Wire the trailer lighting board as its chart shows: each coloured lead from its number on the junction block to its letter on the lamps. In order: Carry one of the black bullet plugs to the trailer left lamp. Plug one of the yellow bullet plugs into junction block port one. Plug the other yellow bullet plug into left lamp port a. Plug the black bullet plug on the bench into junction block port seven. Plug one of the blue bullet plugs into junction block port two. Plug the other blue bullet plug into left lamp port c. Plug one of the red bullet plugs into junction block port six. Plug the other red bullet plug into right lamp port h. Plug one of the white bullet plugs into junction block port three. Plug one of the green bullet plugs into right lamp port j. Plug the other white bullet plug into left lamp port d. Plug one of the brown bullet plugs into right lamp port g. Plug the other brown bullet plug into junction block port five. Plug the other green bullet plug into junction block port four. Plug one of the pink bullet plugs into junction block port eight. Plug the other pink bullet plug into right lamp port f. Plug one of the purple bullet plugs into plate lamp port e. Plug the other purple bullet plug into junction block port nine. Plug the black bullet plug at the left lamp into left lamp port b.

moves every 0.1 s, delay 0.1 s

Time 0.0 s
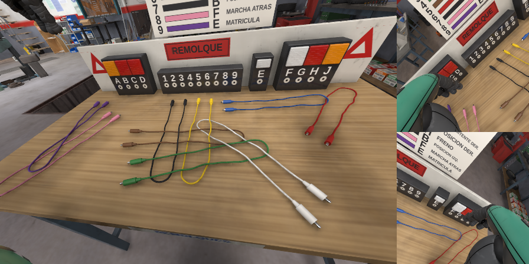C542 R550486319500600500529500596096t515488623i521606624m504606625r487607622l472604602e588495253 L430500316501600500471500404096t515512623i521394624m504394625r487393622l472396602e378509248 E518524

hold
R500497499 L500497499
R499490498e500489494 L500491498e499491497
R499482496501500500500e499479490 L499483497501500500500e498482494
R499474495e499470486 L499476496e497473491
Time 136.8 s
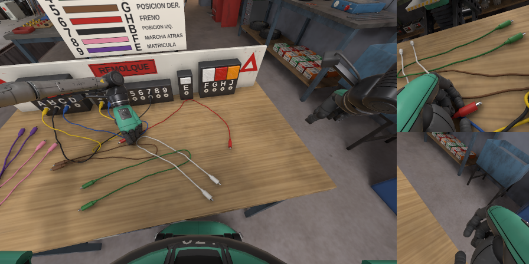C552 R587579327483597520577500564013t517527606i517567607m506544574r491540566l479539559e629531234 L433613329483598487437500578008t518472606i518442609m507457574r490460566l478460560e400537287 E500546

Li501506499
Li501506499
Li500501499
Lt500491498i501508495m500500499r500500499l501500499
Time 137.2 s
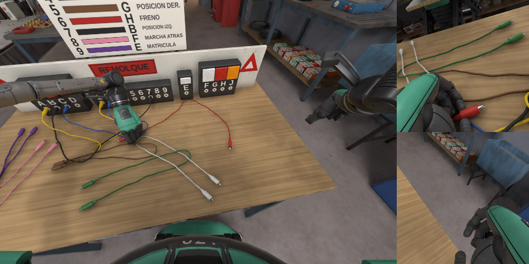C552 R587579327483597520577500564013t517527606i517567607m506544574r491540566l479539559e630531234 L433613329484598487437500578006t518472606i519447609m507457574r490460566l478460560e401537287 E500546

Lt502483494i503515489m500500497r500500497l501500497
Lt502477490i504519485
Lt503479489i505520485m500500497r500500497
Lt502479489i505521484m500500497r500500497l501500498
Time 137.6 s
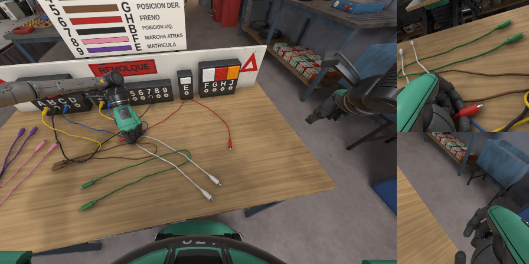C552 R587579327483597520577500564013t517527606i517567607m506544574r491540566l479539559e630531234 L433613329483598487437500578001t518468606i519448608m507457571r490460564l479460557e401536287 E500546

Lt502480488m500500497l501499498
Lt502480488i505522483m500500497r500500497l500499498
Lm500500497r500499497l500500498
L501500499
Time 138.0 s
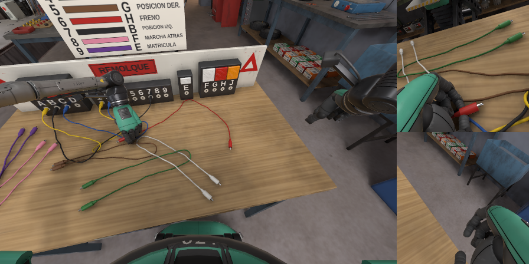C552 R587579327483597520577500564013t517527606i517567607m506544574r491540566l479539559e630531234 L433613329484598487437500578000t518466606i519447609m507456568r490460561l479460555e401536287 E500546

L501498499t502480488i505523481m500500497r500499497l500499498
L501495500
L501491500
L502486501m500499498r500499499l500499498
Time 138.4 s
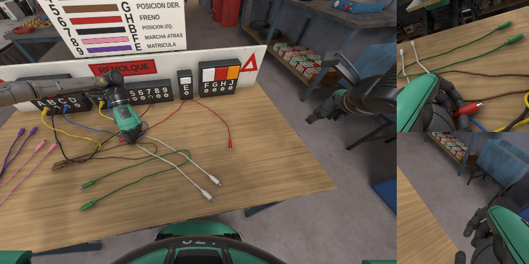C552 R587579327483597520577500564013t517527606i517567607m506544574r491540566l479539559e630531234 L433612329483598487438500578000t518465606i519446609m507456564r490459557l478459552e400536286 E500546

L502481502
L503478503
L503477502
L502482501
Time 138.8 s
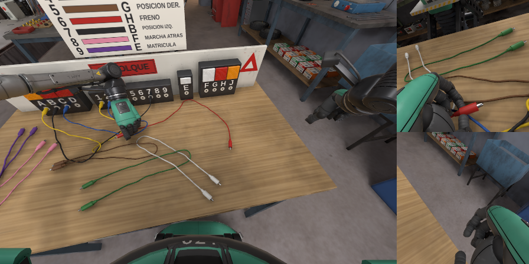C552 R587579327483597520577500564013t517527606i517567607m506544574r491540566l479539559e630531234 L434605330483598487438500578000t518465606i519446609m507455563r490458556l478458551e400533286 E500546

hold
L500497500
hold
hold
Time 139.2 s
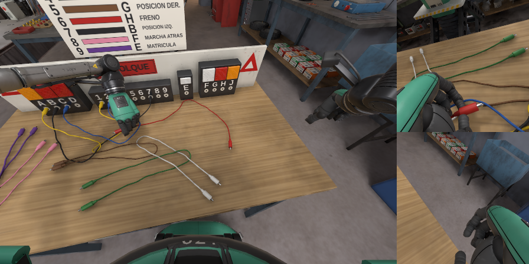C552 R587579327483597520577500564013t517527606i517567607m506544574r491540566l479539559e630531234 L435601330483598487438500578000t518465606i519446609m507455563r490458556l478458551e399532286 E500546

hold
L500501500
L499508499
L498515499
L497520498
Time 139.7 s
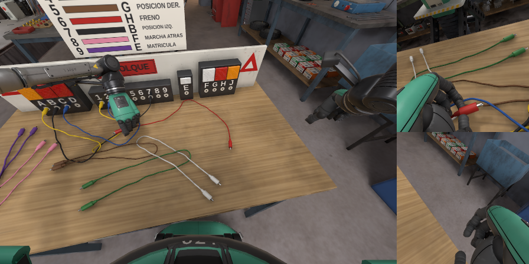C552 R587579327483597520577500564013t517527606i517567607m506544574r491540566l479539559e630531234 L435602330483598487438500578000t518465606i519446609m507455563r490458556l478458551e400532286 E500546

L498521498
L498519497
L498515498
L498510499
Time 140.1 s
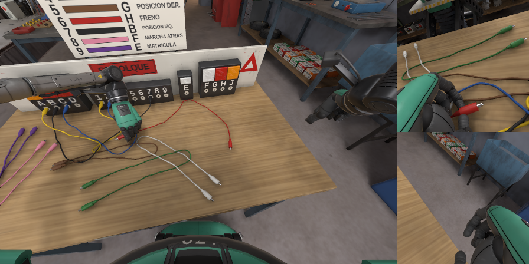C552 R587579327483597520577500564013t517527606i517567607m506544574r491540566l479539559e630531234 L434610329483598486437500578000t518465605i519446609m507455563r490458556l478458551e400536286 E500546

L499506499
hold
hold
L500500500
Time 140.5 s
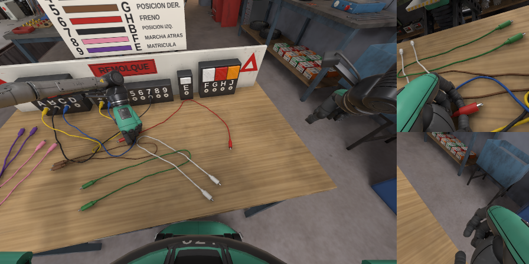C552 R587579327483597520577500564013t517527606i517567607m506544574r491540566l479539559e630531234 L433613329483598487437500578000t518465605i519446609m507455563r490458556l478458551e400537286 E500546

hold
hold
hold
hold
